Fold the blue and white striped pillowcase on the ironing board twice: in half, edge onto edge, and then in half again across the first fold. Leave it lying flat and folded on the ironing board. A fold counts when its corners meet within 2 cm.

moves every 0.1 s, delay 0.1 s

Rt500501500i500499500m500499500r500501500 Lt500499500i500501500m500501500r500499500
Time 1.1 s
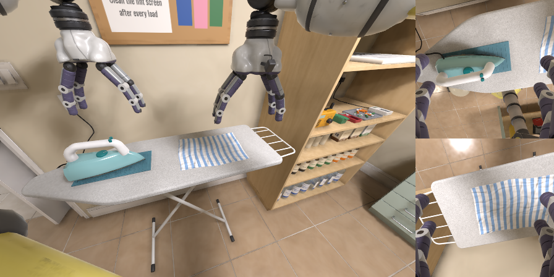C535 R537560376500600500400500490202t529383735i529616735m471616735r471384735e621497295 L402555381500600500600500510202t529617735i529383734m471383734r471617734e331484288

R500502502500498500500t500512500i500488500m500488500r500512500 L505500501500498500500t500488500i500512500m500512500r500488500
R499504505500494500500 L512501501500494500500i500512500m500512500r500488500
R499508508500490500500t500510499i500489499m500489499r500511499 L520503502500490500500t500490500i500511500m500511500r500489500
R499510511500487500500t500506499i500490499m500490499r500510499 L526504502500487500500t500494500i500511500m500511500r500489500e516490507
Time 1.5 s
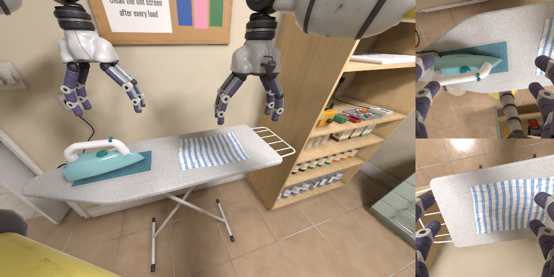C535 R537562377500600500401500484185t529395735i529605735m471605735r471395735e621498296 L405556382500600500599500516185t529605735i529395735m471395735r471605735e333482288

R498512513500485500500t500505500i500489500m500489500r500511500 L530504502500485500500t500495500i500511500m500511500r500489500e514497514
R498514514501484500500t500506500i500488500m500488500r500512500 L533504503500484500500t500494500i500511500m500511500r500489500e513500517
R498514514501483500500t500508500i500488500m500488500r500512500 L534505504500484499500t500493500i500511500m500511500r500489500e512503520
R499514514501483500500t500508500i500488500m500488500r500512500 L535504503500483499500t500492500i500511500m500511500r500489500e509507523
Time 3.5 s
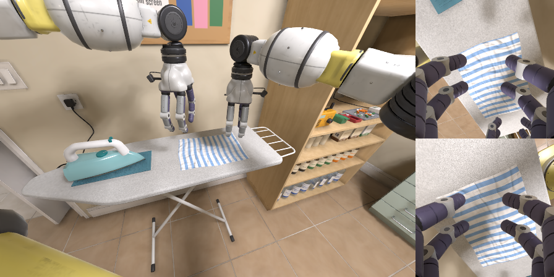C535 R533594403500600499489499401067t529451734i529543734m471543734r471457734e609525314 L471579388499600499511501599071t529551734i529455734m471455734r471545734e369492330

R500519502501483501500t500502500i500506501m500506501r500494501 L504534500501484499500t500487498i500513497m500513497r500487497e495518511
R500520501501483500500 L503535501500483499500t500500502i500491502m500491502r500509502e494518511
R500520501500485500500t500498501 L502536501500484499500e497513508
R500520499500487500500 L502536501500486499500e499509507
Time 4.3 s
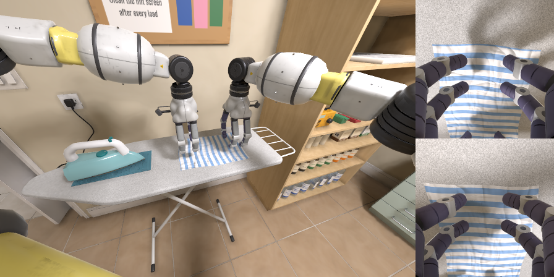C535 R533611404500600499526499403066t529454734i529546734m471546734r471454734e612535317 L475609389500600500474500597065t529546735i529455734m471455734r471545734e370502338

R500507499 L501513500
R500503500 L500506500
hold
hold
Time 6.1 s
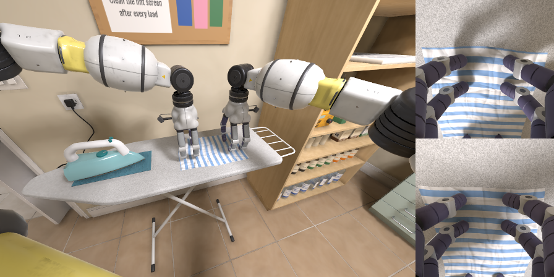C535 R533616404500600500525500403065t529454734i529545734m471545734r471454734e613538317 L475616390501600500475500597066t529546735i529455734m471455734r471545734e371504340

hold
R500502500500501501500t500501500i500500501m500500501r500501500 Li500500501m500501500r500499500
Rt500505500i500496500m500496500r500504500 Lt500496500i500504500m500504500r500495500
R500502501499500501500 L500502500500500500500
Rt500505500i500496500m500495500r500504500 Li500505500m500504500r500496500
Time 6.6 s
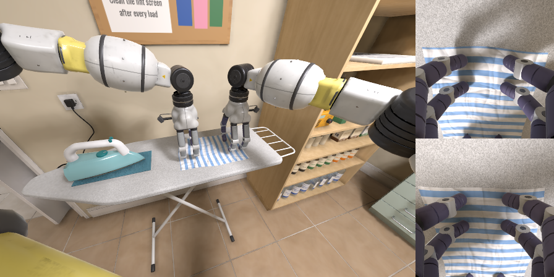C535 R533616404500600500525500403063t529456734i529544734m471545735r471455734e613538317 L475616390501600500475500597064t529545734i529456734m471456734r471544734e371504340

R499502500500500500500t500505500i500496500m500495500r500504500 Lt500496500m500504500r500496500
R500502499t500504500i500496500m500495500r500504500 Li500500501m500504500r500496500
Rt500505500i500496500m500495500r500504500 Li500499500m500504500r500496500
Rt500505500i500496500m500495500r500504500 Lt500496500m500504500r500496500
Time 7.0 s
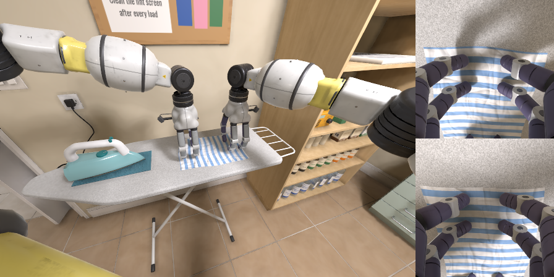C535 R533616404500600500525500403053t529461735i529539734m471539734r471461734e612538317 L475616390500600499475501597057t529540734i529458735m471461734r471539734e371504341

Rt500505500i500496500m500495500r500504500 Lm500504500r500496500
Rt500505500i500496500m500495500r500504500 Lm500504500r500496500
Rt500505500i500496500m500495500r500504500 Lt500496500m500504500r500496500
Rt500506499i500496500m500496500r500504500 Lm500504500r500496500
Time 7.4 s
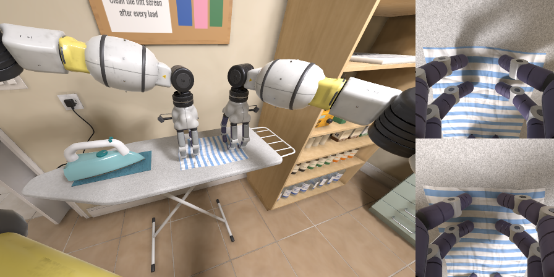C535 R533616404500600500525500403045t529465735i529535734m471533734r471465734e613538317 L475616390500600499475501597055t529537734i529457734m471465734r471534734e371504340

Rt500506499i500496500m500495500r500504500 Lt500496500m500504500r500496500
Rt500505499i500496500m500496500r500504500 Lt500496500m500504500r500496500
Rt500504500i500496500m500496500r500504500 Lt500496500m500504500r500496500
Rt500504500i500496500m500496500r500504500 Lt500496500m500504500r500496500
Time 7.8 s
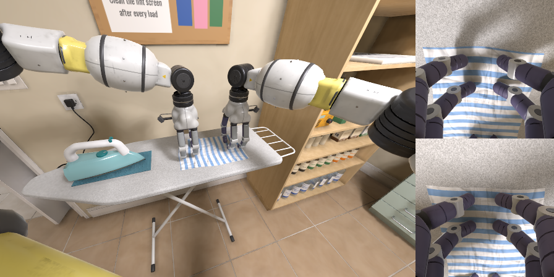C535 R533616404500600500525500403035t529470734i529531734m471527734r471470734e613538317 L475616390500600500475500597051t529533734i529456734m471470734r471529734e371504340

Rt500504500i500496500m500496500r500504500 Lt500496500m500504500r500496500
Rt500504500i500496500m500496500r500504500 Lt500496500m500504500r500496500
Rt500504500i500496500m500496500r500504500 Lt500495500m500504500r500496500
Rt500505500i500496500m500496500r500504500 Lt500495500m500504500r500496500
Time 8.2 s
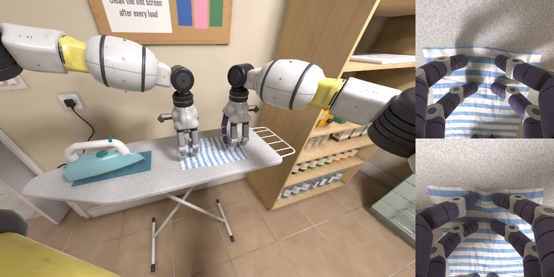C535 R533616404500600500525500403027t529474734i529527734m471523734r471475734e612538317 L475616390500600500475500597048t529530734i529456734m471475734r471525734e371504340

Rt500505500i500496500m500495500r500504500 Lt500495500m500504500r500496500
Rt500505500i500495500m500495500r500504500 Lt500495500m500504500r500496500
Rt500505500i500495500m500495500r500504501 Lt500495500m500504500r500496500
Rt500506500i500495500m500495500r500504501 Lt500495500m500504500r500496500
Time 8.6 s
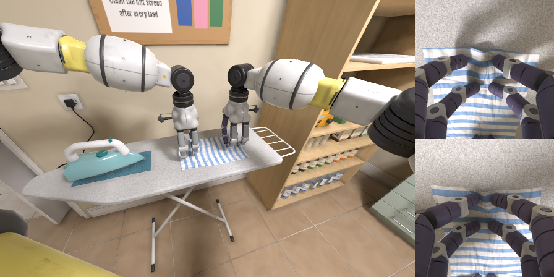C535 R533615404500600500525500403019t529478735i529522734m471518734r471479734e612538317 L475616390500600500475500597044t529525735i529456734m471480734r471520734e371504340

Rt500501500i500495500m500495500r500504500 Lt500494499m500504500r500496500
Ri500495500m500495500r500506500 Lt500499499m500504500r500496500
Ri500495500m500495500r500506500 Lt500501500m500504500r500496500
Ri500495500m500495500r500505500 Lm500504500r500496500
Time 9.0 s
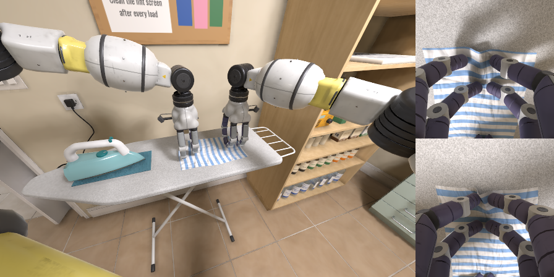C535 R533615404500600500525500403012t529480735i529517735m471512735r471484735e612538317 L475616390500600500475500597039t529520734i529456734m471484734r471516734e371504340

Ri500494500m500495500r500506500 Lm500504500r500495500
Ri500494499m500495499r500507499 Lm500504500r500495500
Ri500493499m500495499r500507499 Lm500504500r500495500
Ri500493499r500507499 Lm500505500r500494500
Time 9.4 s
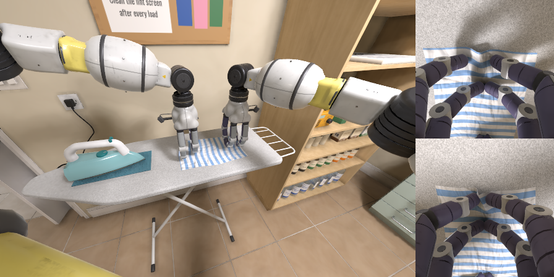C535 R533615404500600500525500403008t529480735i529513735m471509736r471488736e612538317 L475616390500600500475500597039t529521734i529457734m471488735r471512735e371504340

Lm500506499r500494499
Rt500502499i500497499m500496498r500505498 Lt500499500m500503499r500498499
Rt500511496i500487494m500484493r500517492 Lt500491497i500512498m500513494r500486494
Rt500519492i500474487m500471485r500529485 Lt500483493i500526493m500525487r500474487
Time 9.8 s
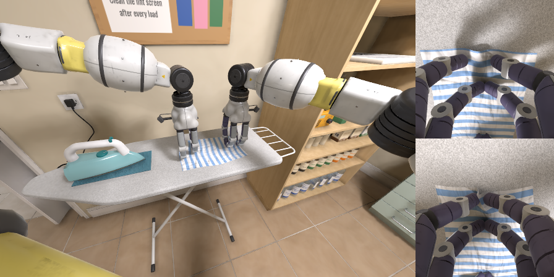C535 R533615404499600499525500403006t529479735i529510735m471510736r471489737e613538317 L475615390501600500475500597040t529522735i529456734m471490736r471510736e371504340

R500503500t500525489i500465481m500461479r500539479 Lt500477489i500536488m500536480r500463480
Rr500538479 Lt500483492m500537480r500462480
Lt500490496i500514495m500537480r500461480
Lt500510508i500490508m500504500r500495500
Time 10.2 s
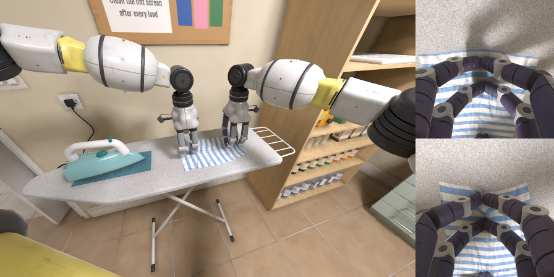C535 R533615404499600499525499403000t529484734i529508734m471509735r471490736e612538317 L475616390501600500475500597000t529503727i529483727m471491734r471510735e371504340

hold
Lt500507506i500493506
Lt500498501i500502501
R500500500 L500501500500500500500t500495500i500505500
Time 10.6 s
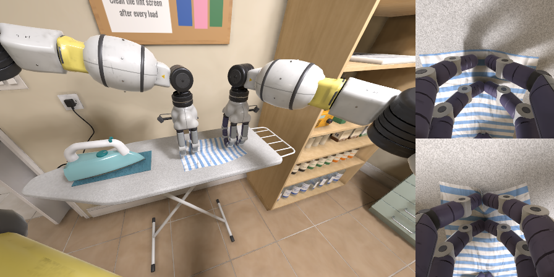C535 R533615404499600499525499403000t529484734i529508734m471509735r471490736e612538317 L475615390501600500475500597013t529512734i529474735m471489736r471510736e370504340

Lt500495500i500505500m500504498
Lt500496500i500505500
Li500505500
L500501500i500505500
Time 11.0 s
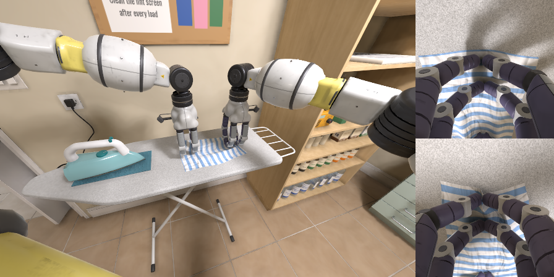C535 R533615404499600499525499403000t529484734i529508734m471509735r471490736e612538317 L475615390502600501475500597001t529506734i529480735m471488736r471510737e370504340

Li500505500m500504498
Li500506500
Li500506499
Li500507499
Li500507499
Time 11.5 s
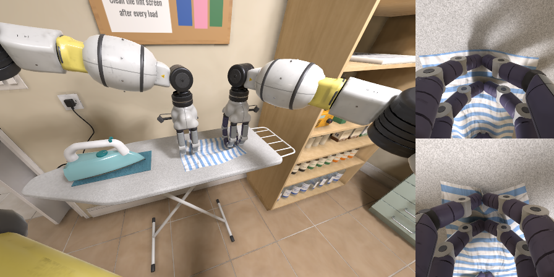C535 R533615404499600499525499403000t529484734i529508734m471509735r471490736e612538317 L475615390501600500475500597000t529506735i529484736m471488736r471510737e370504340

R500501501 Li500507499
Li500508499
Li500509498
Lt500495498i500509496m500509496r500490496
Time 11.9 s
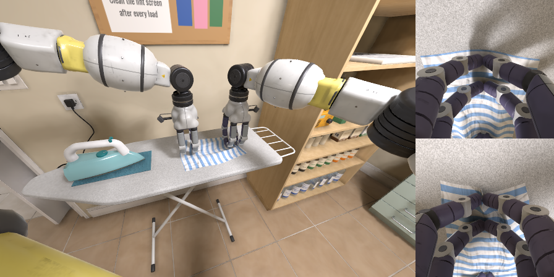C535 R533615404499600499525499403000t529484734i529508734m471509735r471490736e612538317 L475615390501600500475500597000t529508735i529486736m471488736r471509736e371504340

Lt500485493i500522490m500522490r500477489
Lt500477488i500533482m500534482r500465481
Lt500474486i500537480m500538479r500462478
hold
Lm500537480
Lr500463479
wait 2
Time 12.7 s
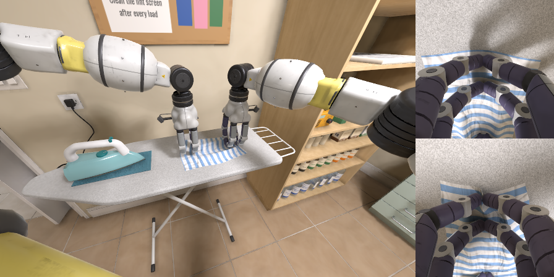C535 R533615404499600499525499403000t529484734i529508734m471509735r471490736e612538317 L475615390501600500475500597000t529506735i529487735m471489735r471508735e371504340

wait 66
L500498501499500501500t500476487
L500496501t500486491i500525486m500525486r500475485
L501495501t500512498i500497496m500496496r500506496
L500495500t500528500i500476499m500471499r500533499
L501497498t500534501i500473501m500468501r500530500
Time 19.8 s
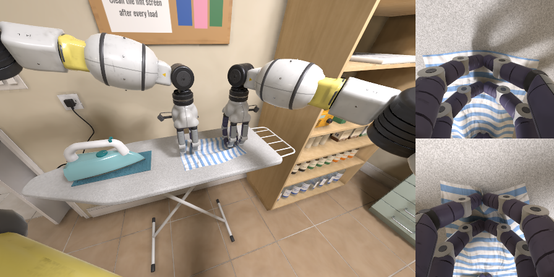C535 R533615404499600499525499403000t529484734i529508734m471509735r471490736e612538317 L475614390500600499475501597000t529509733i529488733m471488734r471509734e371503340

L502500495499500500500t500528501i500470502m500471502r500531502
L503501495t500514501i500484501
L503501496t500505500
L502500497
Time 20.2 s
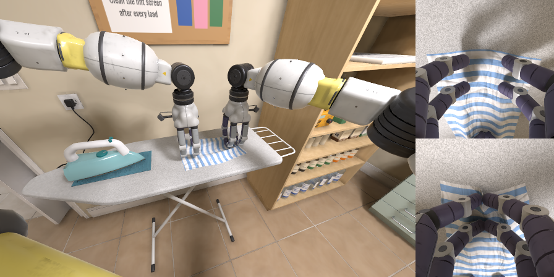C535 R533615404499600499525499403000t529484734i529508734m471509735r471490736e612538317 L476613389500600499475501597062t529544734i529457734m471456734r471543734e372503340

hold
Li500499500
hold
hold
hold
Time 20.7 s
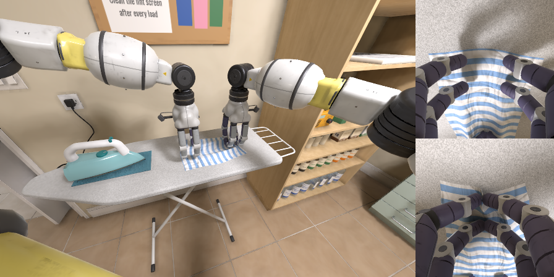C535 R533615404499600499525499403000t529484734i529508734m471509735r471490736e612538317 L476613388500600498475502597066t529546734i529454734m471454734r471546734e372502340

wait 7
L501501500
L502504501501500500500
L503506501
L502506500
L500506500
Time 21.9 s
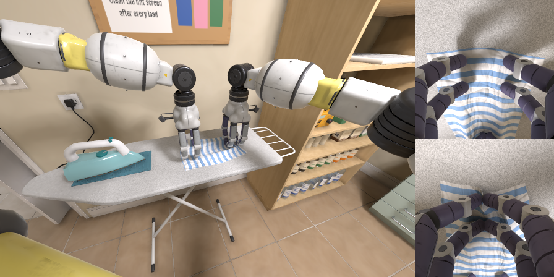C535 R533615404499600499525499403000t529484734i529508734m471509735r471490736e612538317 L477615388500600499475501597066t529546734i529454734m471454734r471546734e373503340

L500505500
L500505500
L500504500
L499503500
Lt500501501r500500501
Li500500501
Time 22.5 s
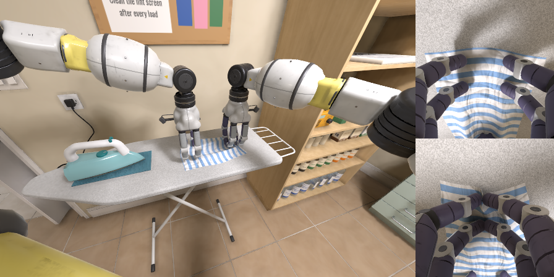C535 R533615404499600499525499403000t529484734i529508734m471509735r471490736e612538317 L477616388500600500475500597066t529545735i529454734m471454734r471545734e373503340

L500503500
hold
L500503500
hold
Lt500495500i500505500m500504500r500495500e496509504
Lt500494500
Li500505500
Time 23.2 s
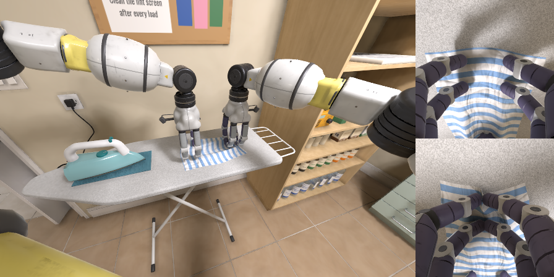C535 R533615404499600499525499403000t529484734i529508734m471509735r471490736e612538317 L477615388500600500475500597065t529545735i529455735m471455734r471546735e373504341

Lt500494500i500501500m500504501r500495500
R500501500 Lt500494500i500499500m500504501r500495500
Lt500494500m500505500r500495500
Lt500494500m500506500r500495500
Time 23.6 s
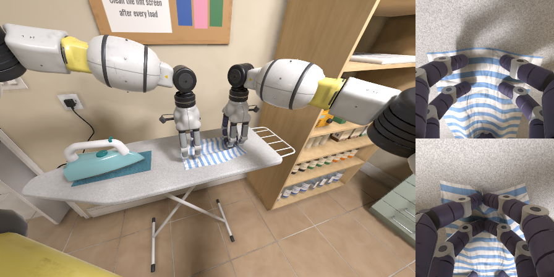C535 R533615404499600499525499403000t529484734i529508734m471509735r471490736e612538317 L477615388500600500475500597056t529538735i529457735m471460735r471540735e373504341

Lt500494500m500506500r500495500
Lt500498500m500506500r500495500
Lm500506500r500494500
Lm500507500r500494500
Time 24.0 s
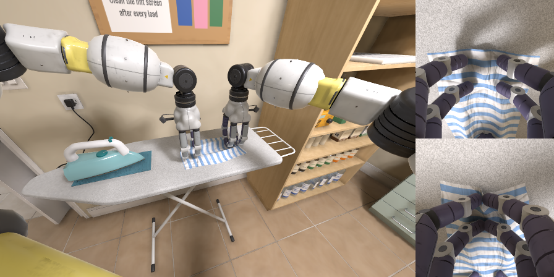C535 R533615404499600499525499403000t529484734i529508734m471509735r471490736e612538317 L477615388500600500475500597052t529534735i529456735m471465735r471536735e373504341

Lt500500499m500507499r500494499
Lt500498499i500501500m500503499r500497499
Lt500489497i500514497m500515495r500485495
Lt500480493i500527492m500527489r500473490
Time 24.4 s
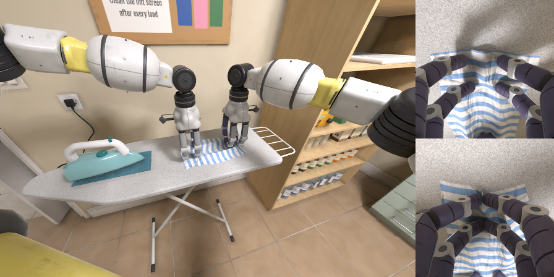C535 R533615404499600499525499403000t529484734i529508734m471509735r471490736e612538317 L477615388501600500475500597052t529533734i529456735m471468735r471533735e372504341

Lt500476491i500536488m500534485r500466486
Lt500481493i500528490m500526489r500474489
Lt500488497i500516495m500520493r500481493
Lr500480493
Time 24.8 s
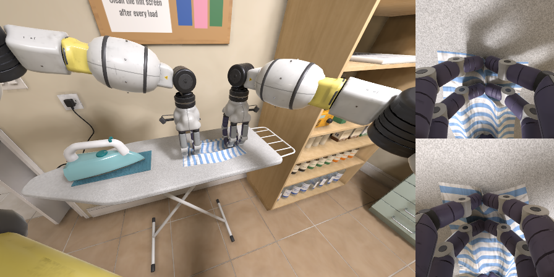C535 R533615404499600499525499403000t529484734i529508734m471509735r471490736e612538317 L477616388500600499475501597000t529511727i529486726m471489728r471513728e372505341

Lt500490497i500513496m500522491r500478492
Lt500489496i500515495m500523490r500476490
Lt500488495i500516494m500524489r500475489
Lt500487495i500517494m500525489
Lr500474488
Lt500487495i500518493m500526488
Lt500486494i500519492r500473487
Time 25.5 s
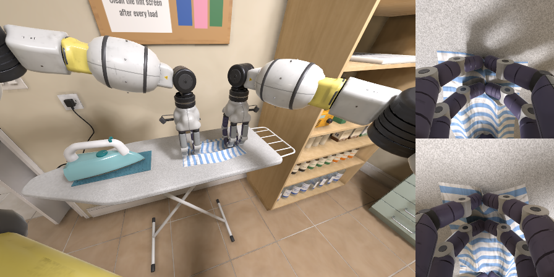C535 R533615404499600499525499403000t529484734i529508734m471509735r471490736e612538317 L477616388500600499475501597000t529509730i529485729m471490731r471513731e372505341

Lt500485494m500527487r500472487
hold
Lt500485493i500521491r500471487
Lt500485493m500528487
Li500522491m500528486r500471486
Lt500484493m500529486r500471486
Lr500470486
Li500523490
Lt500483492m500530485r500469485
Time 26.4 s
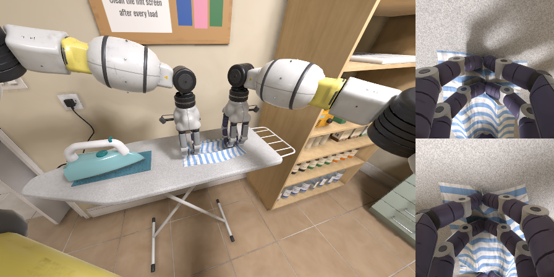C535 R533615404499600499525499403000t529484734i529508734m471509735r471490736e612538317 L477616388500600499475501597000t529508731i529484730m471490732r471513733e372505341

hold
Li500524490
hold
hold
Rm500506500r500494500 Li500524489
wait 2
Rm500506499r500494499
Rm500506499r500494499
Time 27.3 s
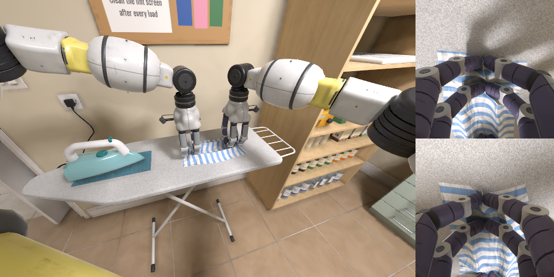C535 R533615404499600499525499403000t529484734i529508734m471513735r471486735e612538317 L477616388500600499475501597000t529508732i529484731m471490732r471513733e372505341

Rm500506499r500494499
Rm500506499r500494499
Rm500507499r500493499
Rm500508500r500492500
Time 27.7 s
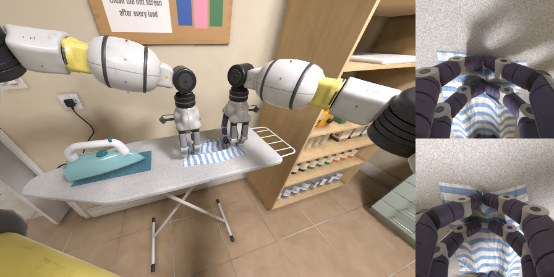C535 R533615404500600499525499403000t529484734i529508734m471519733r471479734e612538317 L477616388500600499475501597000t529508732i529484731m471490732r471513733e372505341

Rm500509501r500491501
Rm500510501r500490501
Rm500510501r500491501
hold
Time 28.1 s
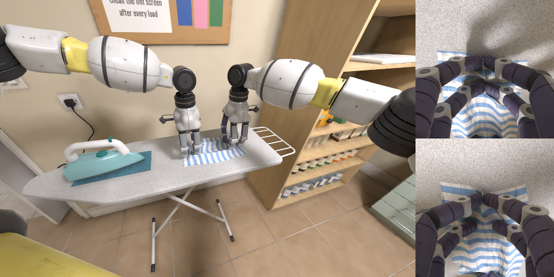C535 R533615404500600499525499403000t529484734i529508734m471529734r471471734e612538317 L477616388500600499475501597000t529508732i529484731m471490732r471513733e372505341

hold
hold
hold
hold
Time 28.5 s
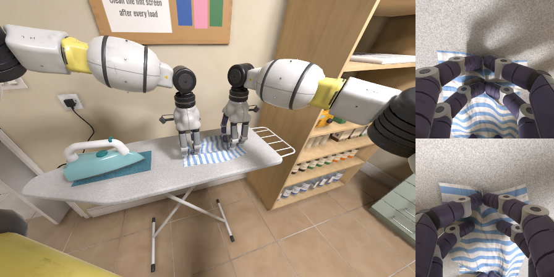C535 R533615404499600499525499403000t529484734i529508734m471536734r471466734e612538317 L477616388500600499475501597000t529508732i529484731m471490732r471513733e372505341

R500492501 L498493501
R499483503 L497483503
R498473504 L496473506e497493495
R497468505 L495468508e497493495
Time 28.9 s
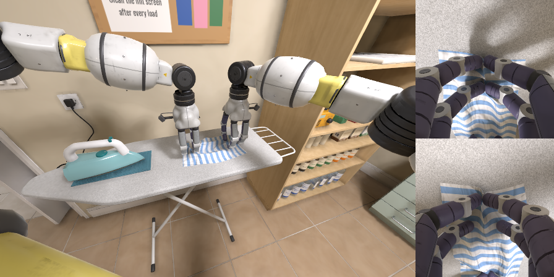C535 R533612405499600499525499403000t529484734i529508734m471536734r471465734e611536317 L476613389500600499475501597000t529508732i529484731m471490732r471513733e372503340

R497466509 L494466511e498492494
R495466513 L493465515e501492495
R492469520 L491468521e503494497
R490475524 L491474525m500531484e504498500
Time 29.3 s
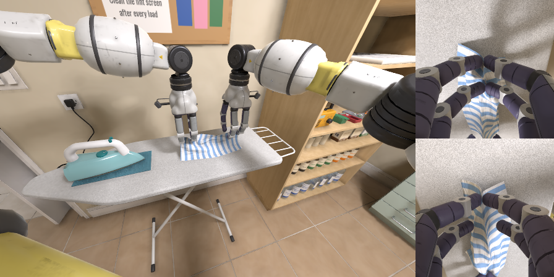C535 R532598409499600499525499403000t529484734i529508734m471536734r471464734e603531317 L474598393501600499475501597000t529508732i529484731m471490732r471513733e370500338

R490483525 L491481527e504503503
R491487523502500498500 L492487524501500501500e503506505
R493490518 L494491518e503506505
R495493513 L496493513e502504503
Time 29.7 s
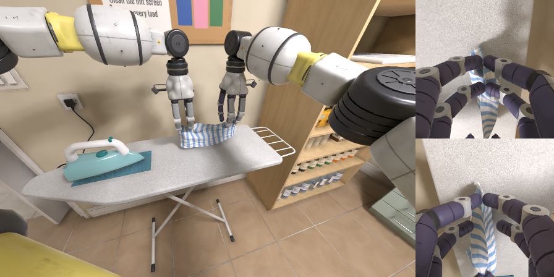C535 R528589418498600497525498403000t529484734i529508734m471536734r471464734e582530318 L470589404501600499475502597000t529508732i529484731m471490733r471513733e372501338

R498497507 L498497507
hold
R500500501
hold
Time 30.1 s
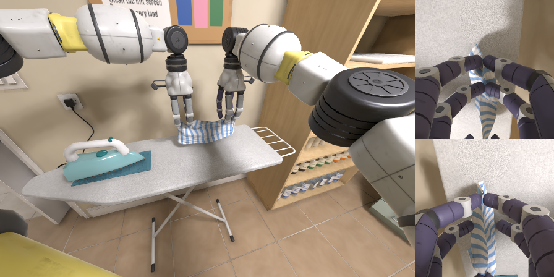C535 R526587421499600499525499403000t529484734i529508734m471536734r471464734e573530317 L468587407500600499475501597000t529508732i529484731m471490733r471513733e372502339

hold
hold
hold
hold
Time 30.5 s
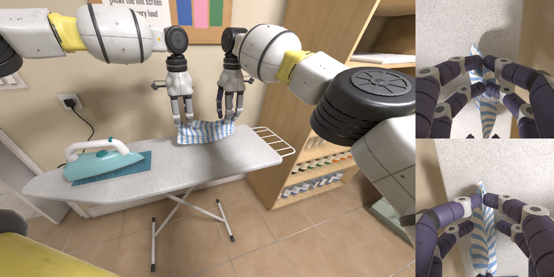C535 R526587422500600500525500403000t529484734i529508734m471536734r471464734e573530317 L469587407500600500475500597000t529508732i529484731m471490733r471513733e372502339

hold
R500500500
hold
hold
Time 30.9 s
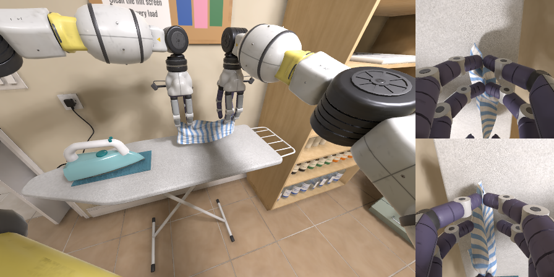C535 R526587422500600500525500403000t529484734i529508734m471536734r471464734e574530317 L469587407500600500475500597000t529508732i529484731m471490733r471513733e372502339

hold
hold
hold
hold
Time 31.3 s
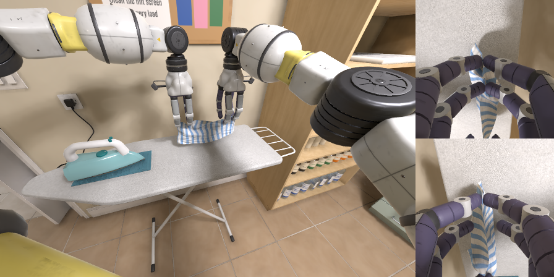C535 R526587422500600500525500403000t529484734i529508734m471536734r471464734e574530317 L469587407500600500475500597000t529508732i529484731m471490733r471513733e372502339

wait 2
Lm500494500r500507500
hold
Lm500493499r500507500
Lm500491501r500510501
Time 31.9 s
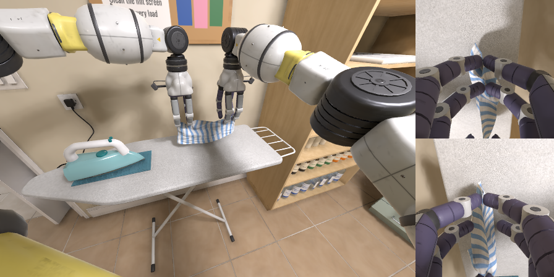C535 R526587422500600500525500403000t529484734i529508734m471536734r471464734e573530317 L469587407500600500475500597000t529508732i529484731m471488732r471515732e372502339

Lm500491501r500510501
Lm500490502r500510501
Lm500490502r500507501
Lm500492501r500504501
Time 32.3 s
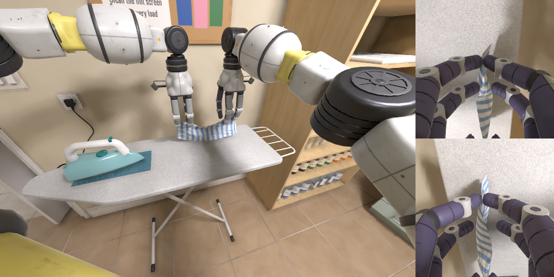C535 R526587422500600500525500403000t529484734i529508734m471536734r471464734e573530317 L469587407500600500475500597000t529508732i529484731m471478733r471526733e372502339

Lm500495501
hold
hold
hold
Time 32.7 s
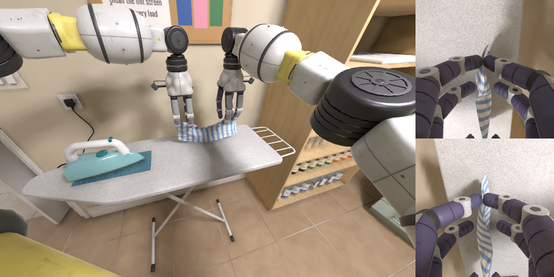C535 R526587422500600500525500403000t529484734i529508734m471536734r471464734e573530317 L469587407500600500475500597000t529508732i529484731m471469735r471531734e372502339

L499496500499500502500e501506505
L498492500499500503500e503512509
L497489500499500505500e504516511
L495489498499500505500e506518513
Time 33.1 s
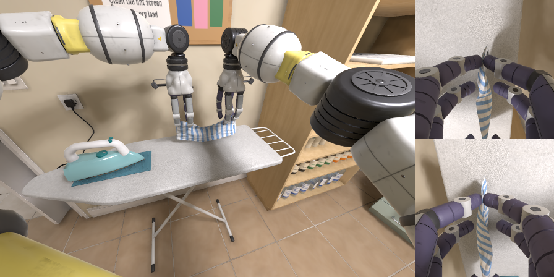C535 R526587422500600500525500403000t529484734i529508734m471536734r471464734e574530317 L468585407498600499475500597000t529508732i529484731m471469735r471531734e372505341

L496491499499500504500e505516511
L497494499499500503500e504514509
L499497500499500502500e505508506
Le504503503
